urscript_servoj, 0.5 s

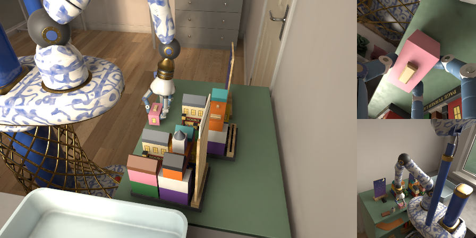R joints -31 45 -16 127 17 23 7, 346 60 44, -19 -15 -97, 98 -10 -17, 49, tips 0 -38 147, 26 16 146, -23 16 146. Torso joints 584. Base. Camera 487 -688 649, -7 76 -65, 100 8 -1
servoj([-0.5418, 0.7925, -0.2812, 2.2171, 0.3033, 0.3971, 0.1165])
rq_move(168)
set_thumb([0.000, -0.038, 0.147])
set_index([0.026, 0.016, 0.146])
set_middle([-0.023, 0.016, 0.146])
set_torso([0.584])
set_base([0.000, 0.000, 0.0000])

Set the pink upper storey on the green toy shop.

servoj([-0.4875, 0.5915, -0.4760, 2.2589, 0.3631, 0.6222, 0.2265])
rq_move(195)
set_thumb([0.000, -0.027, 0.144])
set_index([0.027, 0.011, 0.145])
set_middle([-0.023, 0.010, 0.145])
set_base([0.000, 0.000, -0.0001])
